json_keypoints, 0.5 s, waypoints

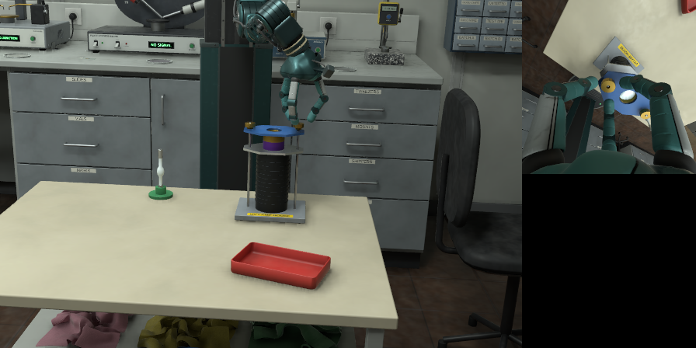R 573 104 250, 0 0 -100, 6 -100 0, 39, tips 0 -28 152, 24 14 152, -24 14 152. Base. Camera 2146 -159 602, -95 11 -30, 10 99 3
{"arm": {"points": [572.7, 104.8, 369.7, 571.3, 133.8, 249.6, 574.6, 75.1, 249.8], "thumb": [0.0, -28.1, 152.1], "index": [23.6, 13.6, 151.9], "middle": [-24.1, 13.9, 152.5]}, "base": [0.0, 0.0, 0.000]}

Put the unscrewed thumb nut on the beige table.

{"arm": {"points": [572.1, 105.9, 369.6, 594.3, 122.8, 249.5, 549.5, 87.8, 249.7], "thumb": [0.0, -26.8, 152.2], "index": [23.9, 13.7, 151.9], "middle": [-23.2, 13.3, 152.5]}}
